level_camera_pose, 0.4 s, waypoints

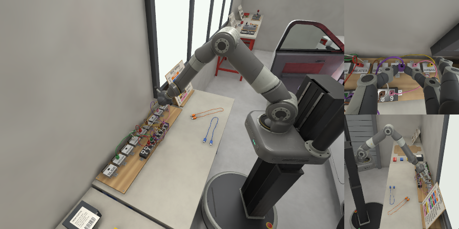R -120 765 1000, -52 76 39, 49 -10 86, 12, tips 0 -20 175, 30 95 176, 0 15 177, -30 94 176. Base. Camera 951, 0 65 76, 100 1 0
R470691500448576539549490586012t500500500i500500500m500500500r500500500 B500500500

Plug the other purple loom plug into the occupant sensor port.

R460710503439565545549486586000t500512495i500500499m500482493
